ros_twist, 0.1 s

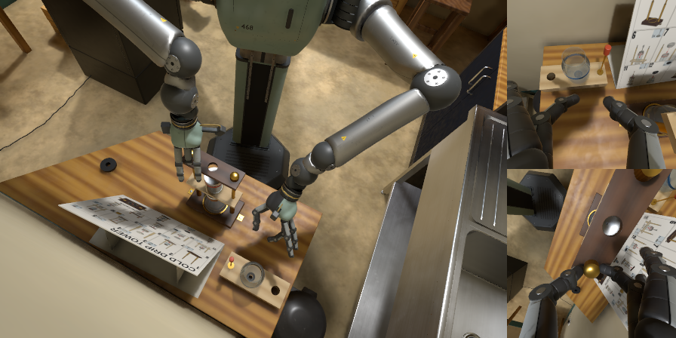R 507 -152 328, 0 0 -100, 98 18 0, 22, tips 0 -21 144, 23 78 145, 0 19 146, -23 77 145. L 655 91 175, 57 -31 -76, -49 -87 -1, 35, tips 0 27 144, 23 -102 129, 0 -26 147, -23 -102 129. Base. Camera 900 13 1039, -46 2 -89, -13 99 9

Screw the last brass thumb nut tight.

right_twist: {linear: {x: 0.000, y: 0.000, z: 0.000}, angular: {x: -0.07, y: -0.03, z: 1.48}}
right_gripper: {position: 0.021}
right_thumb: {thumb_x: 0.000, thumb_y: -0.013, thumb_z: -0.005}
right_index: {index_x: 0.000, index_y: 0.000, index_z: 0.000}
right_middle: {middle_x: 0.000, middle_y: 0.000, middle_z: 0.000}
right_ring: {ring_x: 0.000, ring_y: 0.000, ring_z: 0.000}
left_twist: {linear: {x: 0.000, y: 0.000, z: 0.000}, angular: {x: 0.00, y: 0.00, z: 0.00}}
left_gripper: {position: 0.036}
left_thumb: {thumb_x: 0.000, thumb_y: 0.000, thumb_z: 0.000}
left_index: {index_x: 0.000, index_y: 0.000, index_z: 0.000}
left_middle: {middle_x: 0.000, middle_y: 0.000, middle_z: 0.000}
left_ring: {ring_x: 0.000, ring_y: 0.000, ring_z: 0.000}
cmd_vel: {linear: {x: 0.000, y: 0.000}, angular: {z: 0.00}}
